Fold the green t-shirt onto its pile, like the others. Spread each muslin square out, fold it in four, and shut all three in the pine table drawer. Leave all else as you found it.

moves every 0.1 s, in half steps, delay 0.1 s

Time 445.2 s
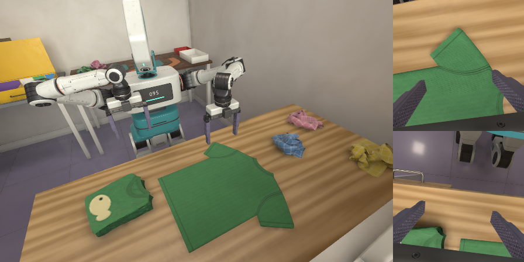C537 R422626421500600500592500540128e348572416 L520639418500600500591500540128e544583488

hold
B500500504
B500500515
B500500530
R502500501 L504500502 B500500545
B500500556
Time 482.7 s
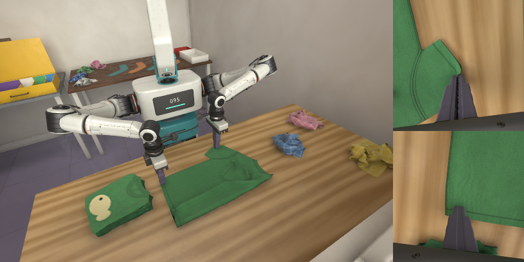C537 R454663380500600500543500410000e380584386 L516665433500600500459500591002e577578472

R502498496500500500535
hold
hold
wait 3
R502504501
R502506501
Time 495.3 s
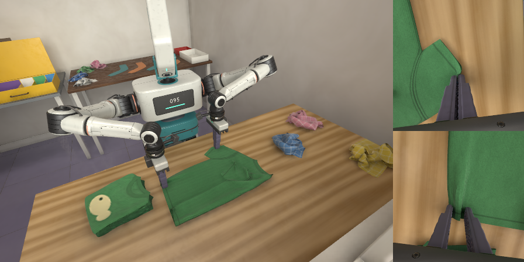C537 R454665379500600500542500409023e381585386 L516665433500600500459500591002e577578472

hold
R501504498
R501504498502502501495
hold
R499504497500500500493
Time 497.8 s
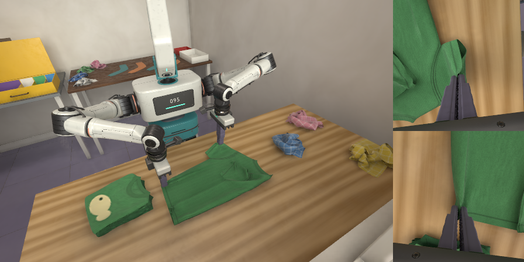C537 R456662376495599510542511410005e386585384 L519651425498600505459495591002e575575473

R505490491510500503500 L516470463504500502500
R505490491509500505500 L518472460504500500500
R503492490509500505500 L521476454504500500500
R503492490507500504500 L522478453504500502500
R505494491509500505500 L523484451504502502500
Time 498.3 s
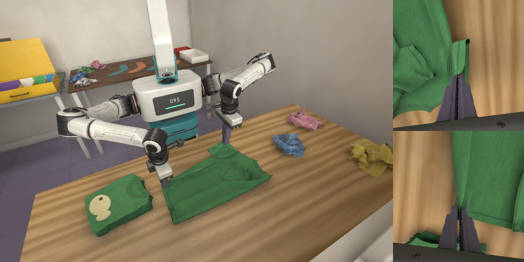C537 R457659374492598518542520411005e390586383 L524643414496600509459491591002e573575468

R505494489509500505500 L524488449504500502500e480498472
R505496489509500505500 L524494449
R505496491509500505500 L524498449502500501500
R505498489509498505500 L523506451504502502500
R504500488507500504500 L522510453504500500500
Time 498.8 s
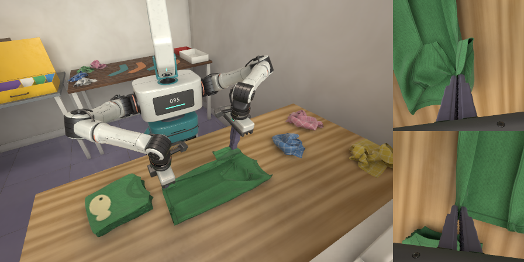C537 R458657371488596527541529414005e397587382 L530640401494599513460486591002e568576460

R503502490507500504500 L521514454503500499500
R502504492509500505500 L519516458502500501500
R504504493509500505500 L520522461504500502500
R504504493507500504500 L518524464504500502500
R504506493507500504500 L514526469502500501500
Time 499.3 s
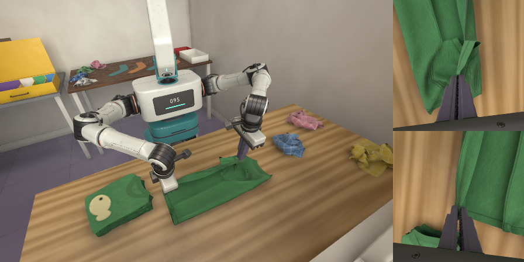C537 R459658369485593535540538416005e403590381 L536644389493598517460482590002e562581450

R504506493507500504500 L512526472502500501500
R503506495507500504500 L513528475502500501500
R500506496505500503500 L511528479502500501500
R502506496505500503500 L507526481503500499500
R502504496505500503500 L505526485503500499500
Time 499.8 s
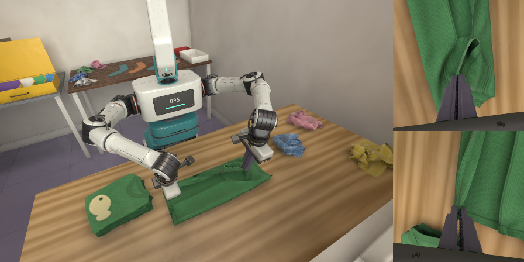C537 R460659367482589541538545419005e409593380 L540651381491598519461479589002e557587443

R501506498505500503500 L505524489502500501500
R501506498504500502500 L505522491502500501500
R499504497504500502500 L504518493502500501500
R499504497504500502500 L503516495
L502510496
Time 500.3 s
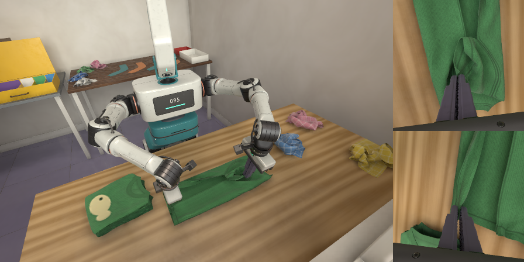C537 R460660366480587545537549421005e413596380 L541657378491597522461476589002e553592439

hold
L500500500
hold
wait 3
L502502496
L505502494498500499500
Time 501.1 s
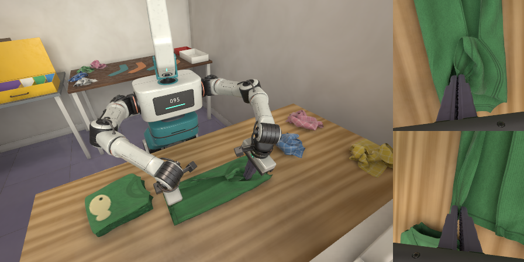C537 R460661366480587546537550422005e414596380 L541659378491597522461476589002e553593438

R501502498 L506504492496500498500
R501502498 L510506489495500497500
R501504498 L511506488495500497500
L510506489495500497500
R499502497 L507504490495500497500
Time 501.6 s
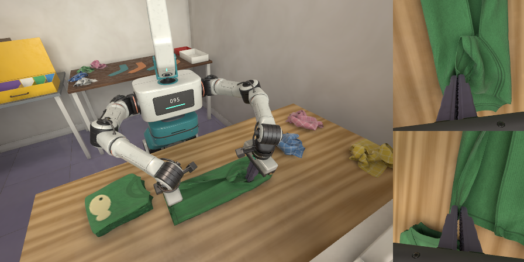C537 R460661366480587546537550422005e414597380 L543660375492598519460480590002e553593438

R499500497500500500513 L506504492496500498516
L504500493
R500498500
hold
R500498500500500500504 L500500500500500500504
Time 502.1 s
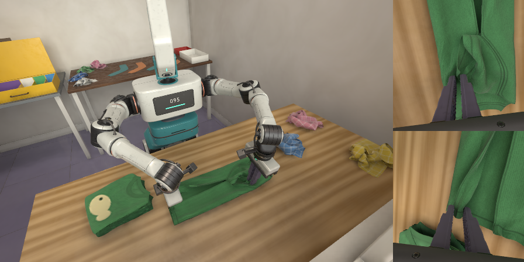C537 R460661365480587546537550422018e414597380 L544660373493598516460483590018e552594438

R500498500 L501500498
R501496498 L503500495
R502494496495500497500 L502500492496500498500
R503490495491500495500 L504498488492500498500
R504484493488500494500e480472503 L506494488490500497500
